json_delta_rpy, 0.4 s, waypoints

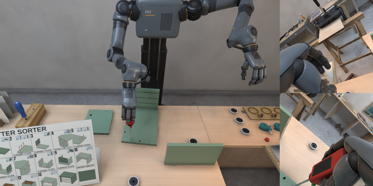R 685 -154 210, 4 -6 -100, 100 0 4, 35, tips 9 21 122, 26 70 124, 6 75 124, -14 66 121. L 555 422 339, 11 3 -99, -96 -26 -11, 36, tips 17 -21 124, 26 -73 125, 6 -73 124, -15 -74 121. Base. Camera 1287 -111 830, -78 0 -62, -1 100 1

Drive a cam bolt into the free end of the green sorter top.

{"right": {"position": {"x": 0.0, "y": -0.6, "z": 2.5}, "rotation": {"roll": -0.2, "pitch": 0.1, "yaw": 0.0}, "grip": 0.20, "thumb": {"thumb_x": 12.3, "thumb_y": 45.9, "thumb_z": -19.9}, "index": {"index_x": -2.0, "index_y": -29.2, "index_z": -11.8}, "middle": {"middle_x": 0.0, "middle_y": -15.1, "middle_z": -4.1}, "ring": {"ring_x": 0.2, "ring_y": 0.2, "ring_z": -0.1}}, "left": {"position": {"x": -0.4, "y": 0.0, "z": 0.0}, "thumb": {"thumb_x": -0.2, "thumb_y": -0.7, "thumb_z": -0.7}, "index": {"index_x": 0.2, "index_y": 0.1, "index_z": 0.0}, "middle": {"middle_x": 0.0, "middle_y": 0.0, "middle_z": 0.3}, "ring": {"ring_x": -0.4, "ring_y": -0.5, "ring_z": 0.0}}}
